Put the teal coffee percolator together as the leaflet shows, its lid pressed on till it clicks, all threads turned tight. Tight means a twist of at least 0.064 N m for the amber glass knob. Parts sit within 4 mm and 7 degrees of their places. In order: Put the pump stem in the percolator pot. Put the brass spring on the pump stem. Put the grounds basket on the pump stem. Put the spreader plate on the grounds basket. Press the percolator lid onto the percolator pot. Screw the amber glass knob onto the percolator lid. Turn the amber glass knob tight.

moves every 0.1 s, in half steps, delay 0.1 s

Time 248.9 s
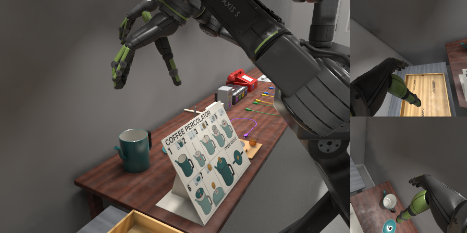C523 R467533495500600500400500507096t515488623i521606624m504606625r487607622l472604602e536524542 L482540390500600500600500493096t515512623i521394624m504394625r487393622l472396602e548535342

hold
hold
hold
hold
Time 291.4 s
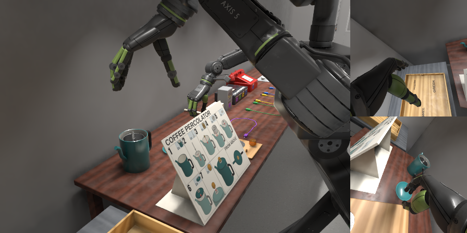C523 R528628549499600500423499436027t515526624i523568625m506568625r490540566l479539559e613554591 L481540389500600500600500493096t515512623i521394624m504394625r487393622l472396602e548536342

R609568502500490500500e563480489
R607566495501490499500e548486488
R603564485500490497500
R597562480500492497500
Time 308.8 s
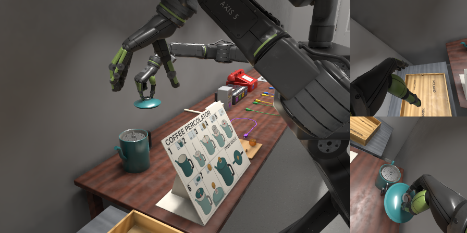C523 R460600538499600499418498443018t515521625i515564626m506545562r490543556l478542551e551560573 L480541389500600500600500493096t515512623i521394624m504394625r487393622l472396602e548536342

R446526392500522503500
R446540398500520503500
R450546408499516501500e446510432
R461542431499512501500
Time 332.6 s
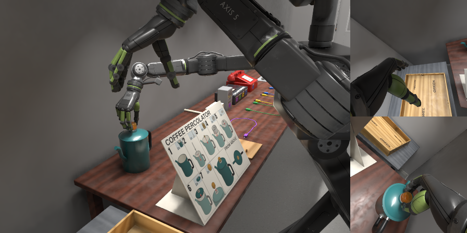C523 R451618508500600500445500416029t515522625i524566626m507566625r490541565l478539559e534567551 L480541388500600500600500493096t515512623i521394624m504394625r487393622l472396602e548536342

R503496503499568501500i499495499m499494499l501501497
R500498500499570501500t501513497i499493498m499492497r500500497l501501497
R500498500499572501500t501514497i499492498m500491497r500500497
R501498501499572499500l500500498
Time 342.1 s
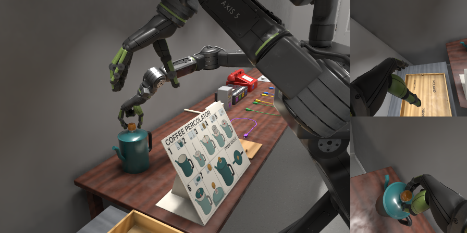C523 R451619508501600500400501495039t515519624i524574625m506574625r490540565l479539560e536561556 L481541388500600500600500493096t515512623i521394624m504394625r487393622l472396602e549536341

R500494503499424501500
R500498503500428500500
R501500501500428500500
R503500500501428501500
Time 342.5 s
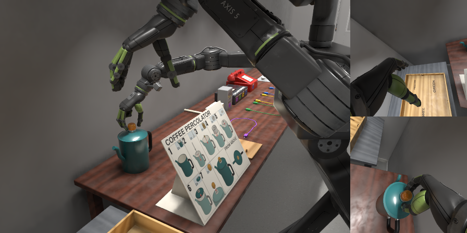C523 R451618508501600500418500443039t515519624i524574625m506574625r490540566l478539560e537565557 L481540388500600500600500493096t515512623i521394624m504394625r487393622l472396602e549535341

R503500500501426501500
R503498500500428500500
R504498499500434500500
R504498499500454500500
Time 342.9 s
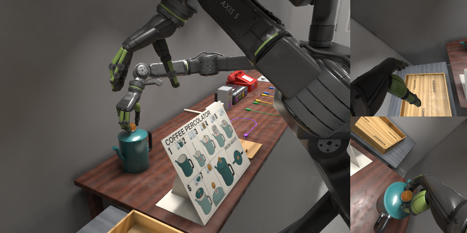C523 R450618508500600500458500409039t515519624i524574625m506574625r490540566l478539560e531568546 L480541388500600500600500493096t515512623i521394624m504394625r487393622l472396602e549536341

R504498501501480501500
hold
hold
hold
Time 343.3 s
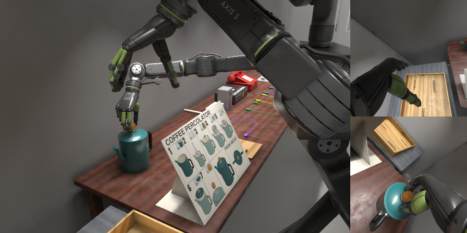C523 R451618508500600500466500406039t515520624i524574625m506574625r490540566l478539560e530567543 L481541388500600500600500493096t515512623i521394624m504394625r487393622l472396602e549536341

R503498500
hold
R501498499
R501498499
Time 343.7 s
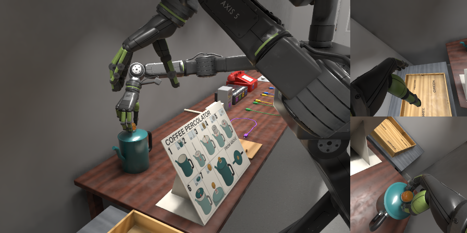C523 R450618508500600500466500406039t515520624i524574625m506574625r490540566l478539560e530567542 L480541388500600500600500493096t515512623i521394624m504394625r487393622l472396602e549535341

hold
hold
R503496500t500503500i500498500m500498500
R501496499499502501500t500505500i500495500m500495500
Rt500505500
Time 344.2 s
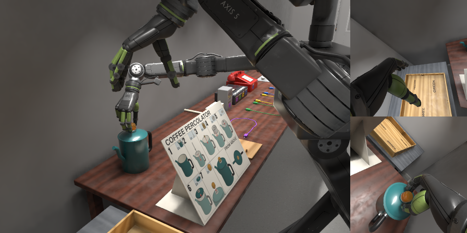C523 R450618507500600500466500406037t515521624i524573625m506573625r490540566l478539560e529567542 L481541388500600500600500493096t515512623i521394624m504394625r487393622l472396602e549535341

R504500501500504500500t501500500i500495500m500495500
Rt500499500i500495500m500495500
R503498500500506500500i500495500m500495500
R503498500500528500500t500501500i500499500m501500500e512494531
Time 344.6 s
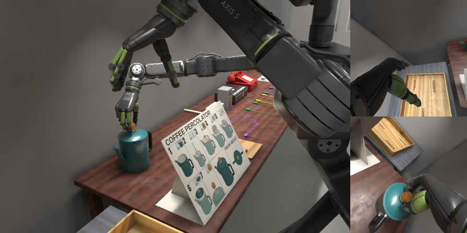C523 R450618507500600500463500407031t515521625i524567626m506567625r490540566l478539560e530568543 L481541388500600500600500493096t515512623i521394624m504394625r487393622l472396602e549536341

R503498503500552500500t501508499i499499499m500499499r500500499l500500499
R504498504499564501500t501515497i499497499m500497498r500500497l501500497
R503498503499570501500t501516496i499494498m499494497
R501496501497572500500t501514497m500493498r500500497l501501497
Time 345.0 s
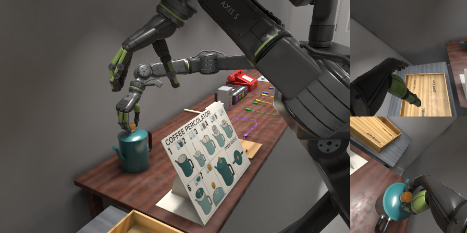C523 R450618507500600501431500428028t515524624i524567625m506567625r490540564l479539558e536565555 L481541388500600500600500493096t515512623i521394624m504394625r487393622l472396602e549535341

R501496499497570500500i499492498m500492498r500500497l501501497
R501496499497572500500e504502504
R501498499499572501500t502514497r500500497l500500498
R503498500500578500500r500501497l500500498
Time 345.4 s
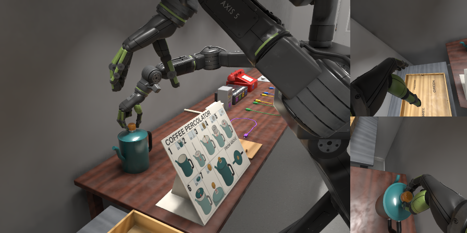C523 R450619508500600500404500474027t514524624i524566625m506566625r490540561l479540555e537564557 L480541388500600500600500493096t515512623i521394624m504394625r487393622l472396602e549535341

R503498500499588499500
R503498500499598499500r500501498l500501498
R503498500499606499500e459500422
R503498500500612500500
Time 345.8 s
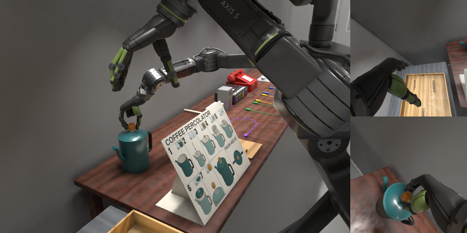C523 R450619508500600499408500540027t515524624i524566625m506566625r490541558l479540552e531563546 L481541388500600500600500493096t515512623i521394624m504394625r487393622l472396602e549535341

R503498500500612500500r500501499l500501499
R504498501499608499500e465500378
R506498500499592499500
R507498501501568499500r499501499
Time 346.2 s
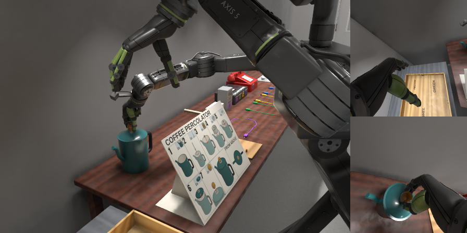C523 R450619508499600499465500594027t514524624i524566625m506566625r490542557l478541551e524564523 L481541388500600500600500493096t515512623i521394624m504394625r487393622l472396602e548536342

R509498503500536497500
R507498504499512499500
hold
R506498503
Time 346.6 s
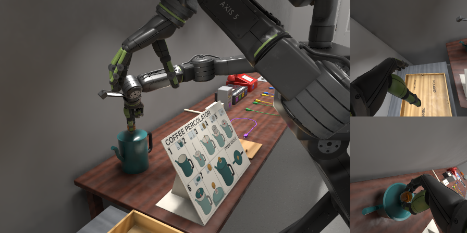C523 R450619508499600499488500599027t515524624i524566625m506566625r490543556l478542551e523564516 L480541388500600500600500493096t515512623i521394624m504394625r487393622l472396602e548536342

hold
hold
Rt501511498i499495499m500495498
R506498503500502500500t500503500i500499500m500499500
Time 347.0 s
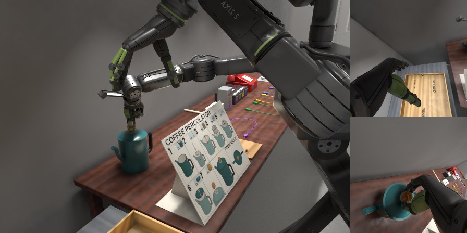C523 R450619508500600500488500599027t516524624i524566625m506566625r490543556l478542551e523564516 L480541388500600500600500493096t515512623i521394624m504394625r487393622l472396602e548536342

Rt500499500i500501500m500501500
R504498501500498500500t500497500i500503500m500504500
R504498501500476500500t500495500i500506500m500507500r500500501
R503498503500448500500i500507500m500507500r500498503l500498504
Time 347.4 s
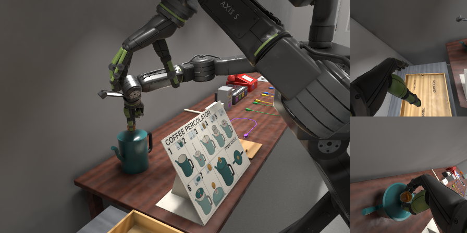C523 R450619507500600500485500599032t516521625i524568625m506568625r490543556l478542551e523564519 L480541388500600500600500493096t515512623i521394624m504394625r487393622l472396602e548536342

R501498504500420500500t499499500i500504500r500498506l500499503
R501498501500402500500r500499504l501498506e526492608
R501496501500394500500l501499504
R503496500500386500500t500501500r500500502l501499504
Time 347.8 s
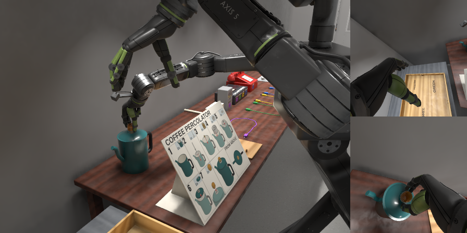C523 R450619508500600500430500571040t515519625i524574625m507574625r490541561l478539556e529563542 L481541388500600500600500493096t515512623i521394624m504394625r487393622l472396602e548536342

R501496499499390501500r500500502
R501496499499398501500r500500502l500500502e534496560
R501496501499406501500r500500502
R500496503499418501500r500500502e516500524
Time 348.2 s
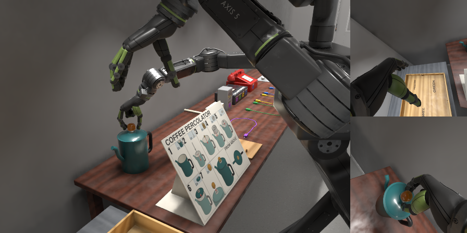C523 R450619507500600500400500499040t515519625i524573625m506574625r490541564l478539559e536563556 L481540388500600500600500493096t515512623i521394624m504394625r487393622l472396602e549535341

R500498500500426500500r500500502
R500496500500428500500
R503498500500428500500
R503500503499428501500
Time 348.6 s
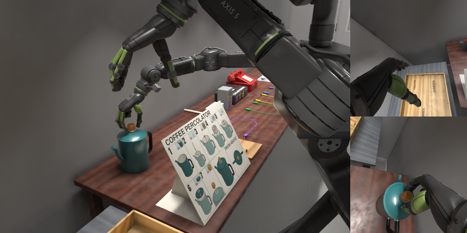C523 R450618507501600500417500445040t515519625i524573625m506574625r490541566l478539560e536566555 L480541388500600500600500493096t515512623i521394624m504394625r487393622l472396602e549535341

R503498500499428501500
R503500500501430501500
R504498499501438501500
R506498500500462500500
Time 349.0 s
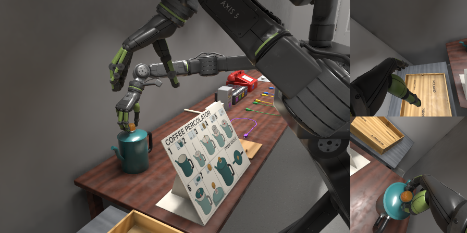C523 R450619507500600499456499410040t515519625i524573625m506574625r490541566l478539560e530568544 L480541388500600500600500493096t515512623i521394624m504394625r487393622l472396602e549535341

R506496500500486500500
hold
R503498503501500501500
hold
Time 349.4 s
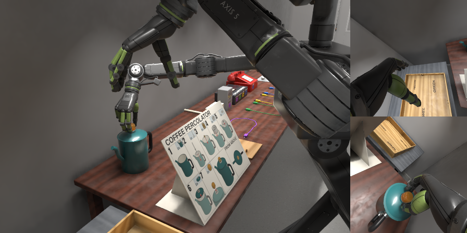C523 R450618507500600499466499406040t515519625i524573625m506574625r490541566l478539560e529568541 L481541388500600500600500493096t515512623i521394624m504394625r487393622l472396602e549535341

Rt500506500i500495500m500495500
R501498501500502500500
R500496500t500506500i500495500m500495500
R501496499500502500500t500501500i500495500m500494500
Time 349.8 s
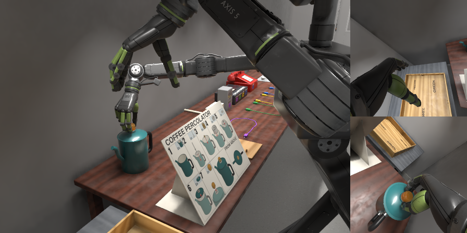C523 R450619507500600500466500406031t515524625i524569625m506570625r490541566l478539560e529567540 L480541388500600500600500493096t515512623i521394624m504394625r487393622l472396602e549535341

R503496500500504500500i500499500
R503498500m500494500
R504498501500502500500t500511498i499496499m500497499
R504498501500502500500t502524493i498489497m499492496r500500498l501500498
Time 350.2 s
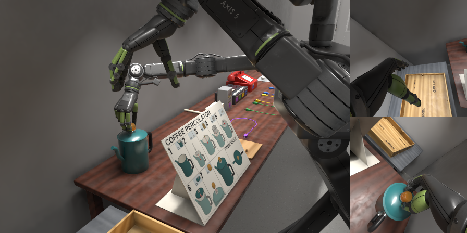C523 R449618507500600500464500407030t515522625i524568626m507566626r490541566l478539560e529567541 L481541388500600500600500493096t515512623i521394624m504394625r487393622l472396602e549535341

R503498503500508500500t502529491i498487497m499490495r500500497
R501498501501528501500m499489495l501501497
R501498501500548503500t502527491i498487496m500488495r500500497e524498556
R503498503499562501500t502529490i498486496r500500497l501500497
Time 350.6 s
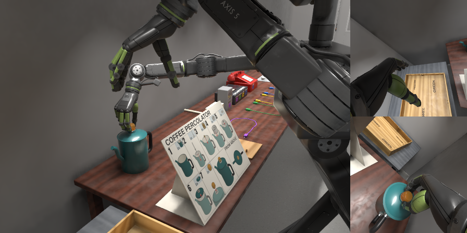C523 R449619507500600501450500413026t515525625i524566626m506566625r490541563l479540557e533568548 L481541388500600500600500493096t515512623i521394624m504394625r487393622l472396602e549535341

R501500501497570500500t502530490m500488495l500500498
R500500500497572500500t503533488i498484495m499486494r500500497l500500498
R500500500499572501500t503535486i498483494m499485493l500500498
R500500500500572500500r500501497l500501498e503502503
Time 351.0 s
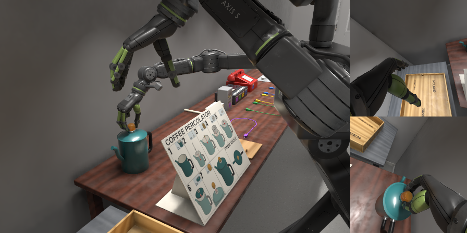C523 R450619507500600500414500449026t515525625i524566625m506566625r490541560l479540554e537564556 L481540388500600500600500493096t515512623i521394624m504394625r487393622l472396602e548536342

R500502500499574499500t504535486l500501498
R500502500499582499500r500501498l500501498
R501504501500592500500
R501504501500600500500
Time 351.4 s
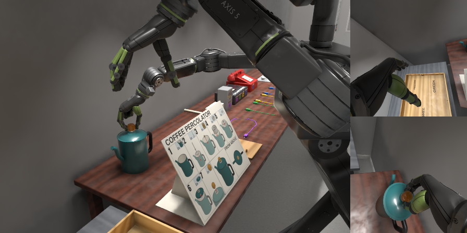C523 R450619507500600499400500505025t514525624i524566625m506565625r490541557l478541552e534565553 L481540388500600500600500493096t515512623i521394624m504394625r487393622l472396602e548536342

R500504503500606500500m500485494r500501499l500501499
R500504503499610499500e459504402
R503504503500610497500
R504504504501596499500
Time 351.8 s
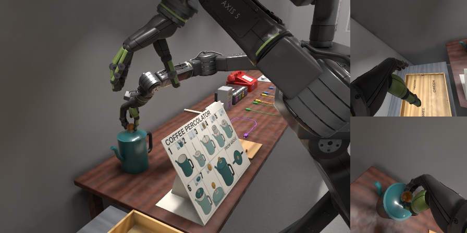C523 R449619507499600499433500575026t513525624i525565625m506566625r490542556l478542551e526565534 L481540388500600500600500493096t515512623i521394624m504394625r487393622l472396602e549535341

R509504503501578499500
R510504504500560497500t509535486m499484493r499501500
R509504506500546497500
R510504504499528499500
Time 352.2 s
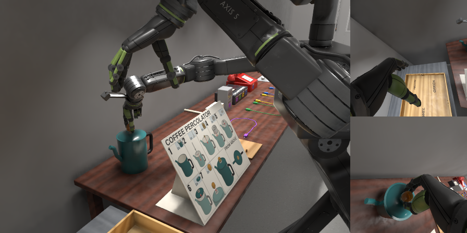C523 R449619507499600500480500598025t510526624i525565625m507567625r490543556l478542551e523565516 L480541388500600500600500493096t515512623i521394624m504394625r487393622l472396602e549535341

Rt512535487m499482493
hold
hold
R504502501500502497500t508524493i497489497m499488496
